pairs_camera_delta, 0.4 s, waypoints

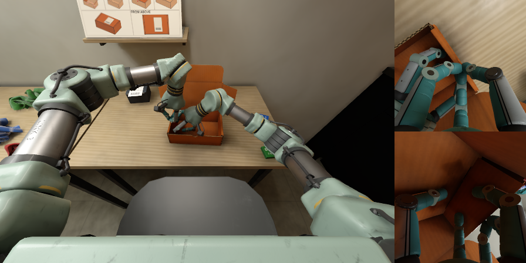R -91 -24 652, -69 42 59, -72 -49 -50, 50, tips 0 -32 145, 30 13 145, -31 15 145. L -119 -61 610, -23 60 76, -97 -20 -14, 0, tips 0 10 146, 6 -1 144, -6 0 144. Base. Head 0 50. Camera 519, 0 -64 -77

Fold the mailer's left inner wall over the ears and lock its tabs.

R: position x=-7 y=+8 z=+8 rotation rx=-0.3 ry=-0.2 rz=-0.3 grip=+46 thumb thumb_x=+0 thumb_y=-31 thumb_z=+2 index index_x=+10 index_y=+19 index_z=+3 middle middle_x=-11 middle_y=+20 middle_z=+3 | L: position x=-4 y=+16 z=+18 rotation rx=-0.7 ry=-0.2 rz=+0.1 thumb thumb_x=+0 thumb_y=-4 thumb_z=-2 index index_x=-4 index_y=-3 index_z=+0 middle middle_x=+2 middle_y=-3 middle_z=+1 | base forward=+0 left=+0 turn_left=+0.0
